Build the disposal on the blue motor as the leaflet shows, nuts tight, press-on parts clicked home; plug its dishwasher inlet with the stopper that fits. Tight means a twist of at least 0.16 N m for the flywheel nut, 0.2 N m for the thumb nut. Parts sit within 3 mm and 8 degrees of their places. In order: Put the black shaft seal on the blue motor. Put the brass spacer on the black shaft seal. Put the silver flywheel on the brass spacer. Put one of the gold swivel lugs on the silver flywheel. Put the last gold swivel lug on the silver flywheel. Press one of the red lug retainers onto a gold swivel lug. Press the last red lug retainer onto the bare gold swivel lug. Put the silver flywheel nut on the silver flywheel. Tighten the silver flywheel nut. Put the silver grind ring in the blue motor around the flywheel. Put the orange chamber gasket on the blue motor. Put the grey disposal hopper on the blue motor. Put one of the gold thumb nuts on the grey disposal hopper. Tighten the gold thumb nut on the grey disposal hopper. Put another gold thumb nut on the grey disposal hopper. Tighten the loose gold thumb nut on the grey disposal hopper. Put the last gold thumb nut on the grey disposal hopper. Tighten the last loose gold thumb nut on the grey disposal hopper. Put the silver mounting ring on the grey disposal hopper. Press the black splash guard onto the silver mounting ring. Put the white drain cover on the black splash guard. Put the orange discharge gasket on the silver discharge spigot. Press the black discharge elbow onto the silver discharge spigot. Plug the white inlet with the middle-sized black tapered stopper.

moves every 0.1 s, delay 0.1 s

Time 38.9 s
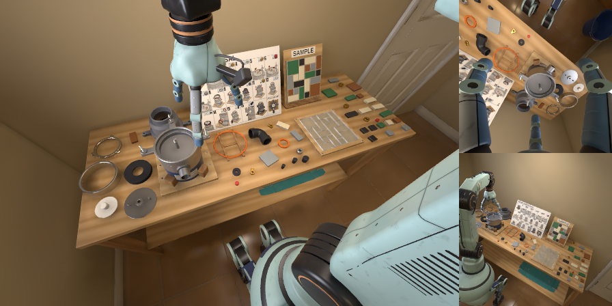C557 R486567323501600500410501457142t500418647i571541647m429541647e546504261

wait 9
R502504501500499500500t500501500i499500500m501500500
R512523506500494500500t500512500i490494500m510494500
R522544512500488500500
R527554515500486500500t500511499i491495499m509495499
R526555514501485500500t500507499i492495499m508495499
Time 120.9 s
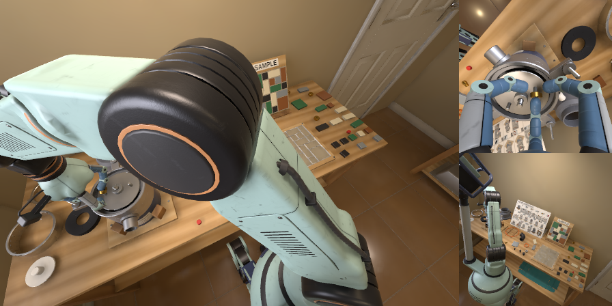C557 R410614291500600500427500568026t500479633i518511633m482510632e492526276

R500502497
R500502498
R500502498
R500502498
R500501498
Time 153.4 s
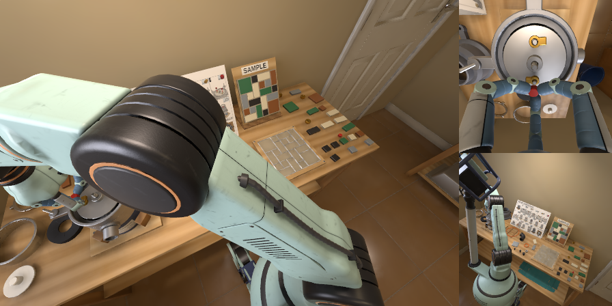C557 R400610288500600500491500400011t500483632i511506632m490506632e484533274

R499504500
R500505499
R500505499
R500505499
R499505500
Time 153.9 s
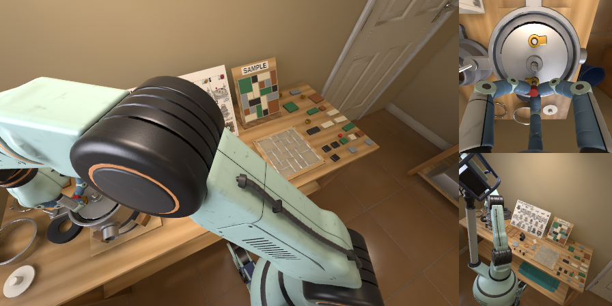C557 R399612288500600500491500400011t500483632i511506632m490506632e483533274

R499505500
R499505499
R500505499499500500500
R500505500
R500505500
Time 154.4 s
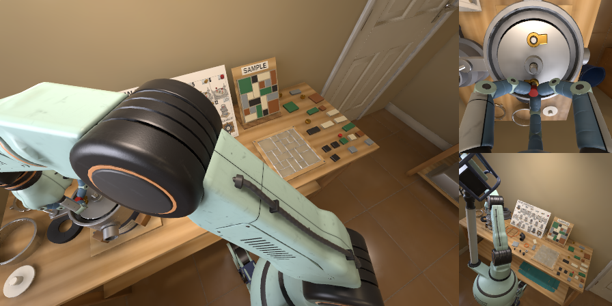C557 R399615288500600500491500400011t500483632i511506632m490506632e483534274

R500505500
R500505500
R500505500m502497498
hold
R500502500
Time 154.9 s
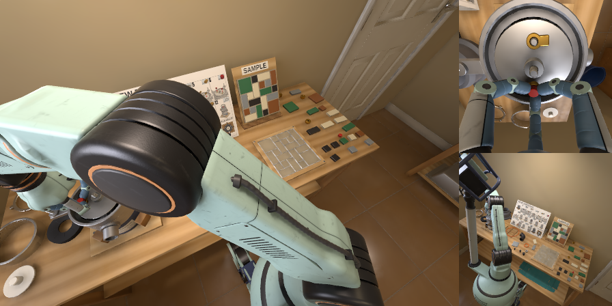C557 R399617288500600500491500400011t500483632i511506632m490506632e482534275

hold
hold
hold
Rt500502499i498499499m502499499
Rt500500499i499500500m501500500
Rt500498500i502501500m498501500
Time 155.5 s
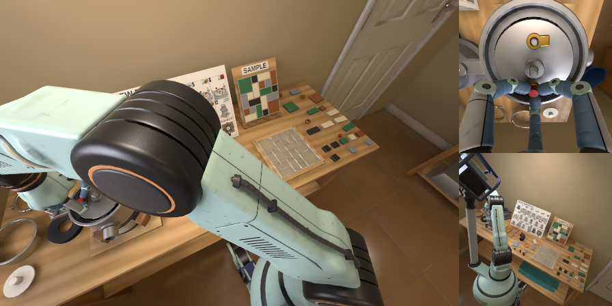C557 R399617288500600500491500400012t500483632i511506632m489506632e482535275

Rt500496500i504502500m496502500
Rt500495501i505502500m495502500
Rt500496501
Rt500496501m498501500
hold
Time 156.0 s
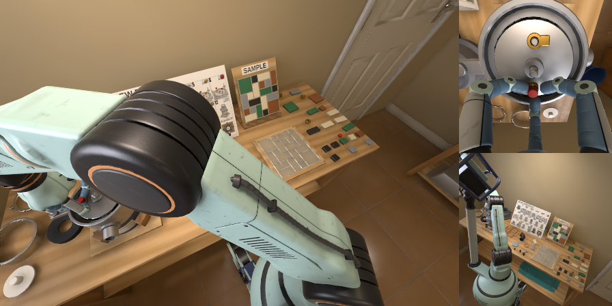C557 R399617288500600500491500400021t500479631i515508632m485508632e482535275

R500498500t500497501
R500495500
R500487500t500500501i502501500m498501500
R500477500t500503500i502502500m498502500
R500477500t500503500
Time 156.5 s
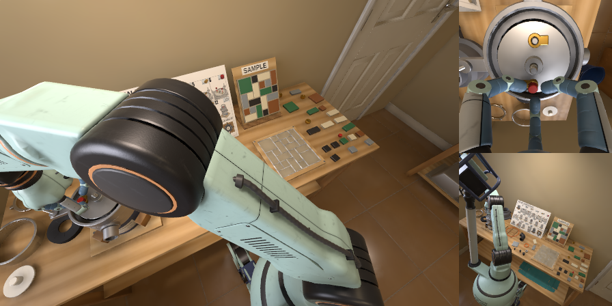C557 R399613288500600500491500400025t500476633i516509632m484509632e483534274

R500488500
hold
hold
R522496513500507500500t500494500i506503500m494503500
R545491525500513500500t500488503i516509508m484509508
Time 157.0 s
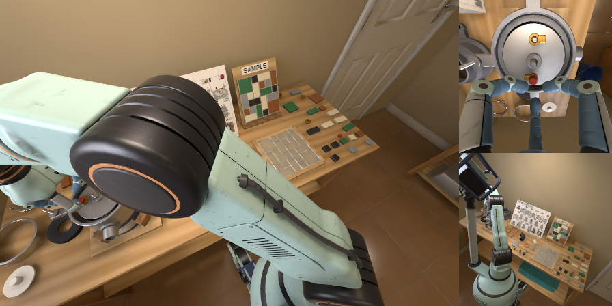C557 R400609288500600500490500400025t500479632i518510632m482510632e484533274

R555488529500515500500t500481511i521512513m479512513
R554491529500515500500t500466514i531518513m469518513
R553494530500515499500t500469510i524514507m476514507
R553496530500515499500
R553499530500515499500t500492500
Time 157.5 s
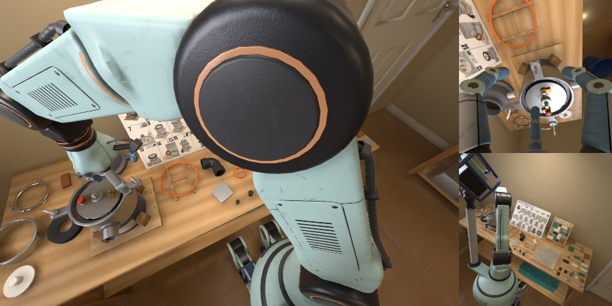C557 R429605304499600500463499407101t500441647i551529647m449529647e506518278

R555501531500515499500
R554504531500515499500
R553506530501514499500
R553508529501514499500
R554510530500515499500
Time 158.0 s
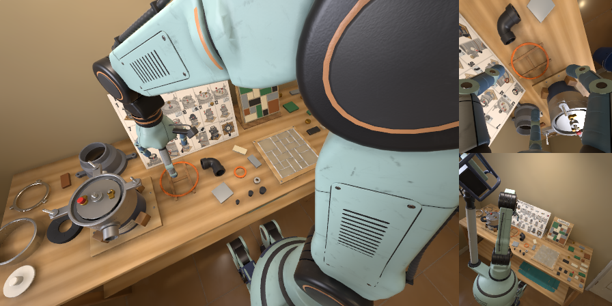C557 R458607320499600500439499421109t500437646i554531647m446531646e524510278

R554511530500515499500
R554510528501515499500
R555510527501515499500
R555510527501515499500
R555511527500515499500
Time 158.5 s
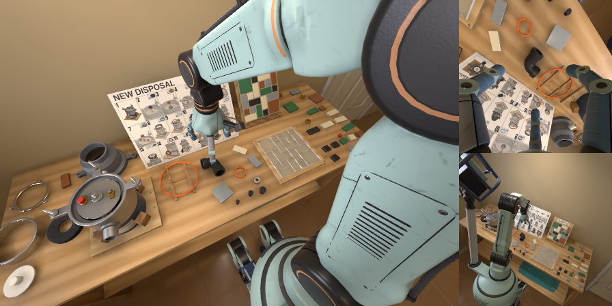C557 R487612335499600500419499441109t500437646i554531647m446531646e534508276

R556511527500515499500
R556510525501515499500
R558510524501515498500
R558510522500515498500
R558511521500515499500
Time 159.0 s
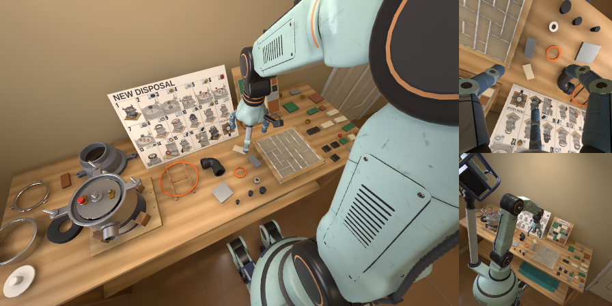C557 R518618348499600500406499466109t500437646i554531647m446531646e537508278

R558511521501515499500
R558511520501514499500
R559511519500514499500
R559511518500515498500
R560511518500515498500
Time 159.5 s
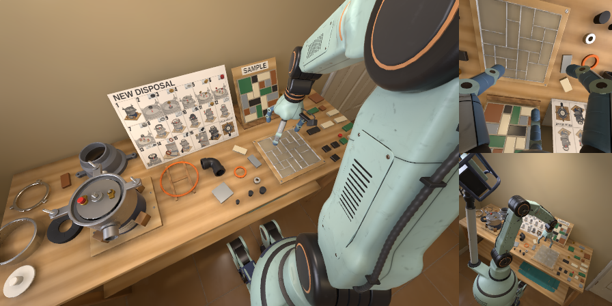C557 R549624358499600499400499493109t500437646i554531647m446531646e542511287

R560512517501515499500
R560512517501515499500
R559512516500515499500
R559513516500515499500
R559513516500515499500
